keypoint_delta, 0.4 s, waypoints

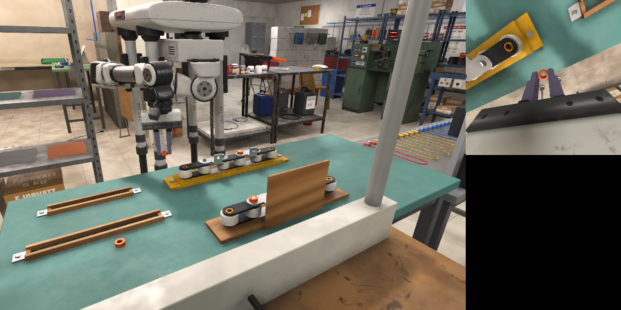R -203 316 797, 0 100 0, -96 0 -27, 19. Base. Camera 399, 1 38 92, 100 -2 0

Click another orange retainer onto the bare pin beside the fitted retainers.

R585472508482499496518499507 B500500500
